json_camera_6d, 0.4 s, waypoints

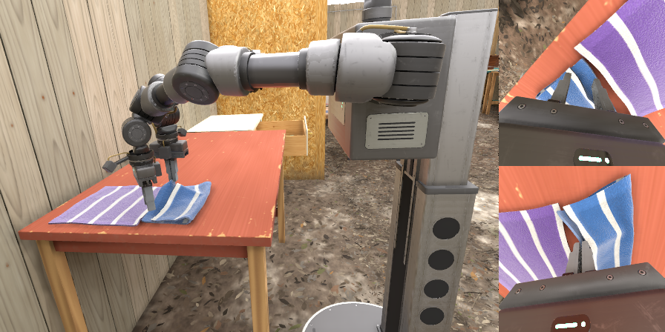R -251 37 1001, 6 95 32, 99 -1 -14, 3. L -284 106 864, 7 95 31, -46 -24 85, 40. Base. Camera 1207, -6 -95 -32
{"right": {"position": [-0.251, 0.037, 1.001], "rotation": [0.130, -0.325, 0.937, 0.990, -0.011, -0.141], "gripper": 0.003}, "left": {"position": [-0.284, 0.106, 0.864], "rotation": [-0.884, 0.201, -0.421, -0.462, -0.245, 0.853], "gripper": 0.040}, "base": [0.000, 0.000, 0.000]}

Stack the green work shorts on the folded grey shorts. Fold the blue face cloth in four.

{"right": {"position": [-0.251, 0.038, 1.001], "rotation": [0.130, -0.325, 0.937, 0.990, -0.012, -0.141], "gripper": 0.000}, "left": {"position": [-0.289, 0.113, 0.875], "rotation": [-0.998, 0.064, 0.008, -0.012, -0.314, 0.949], "gripper": 0.040}, "base": [0.000, 0.000, 0.000]}
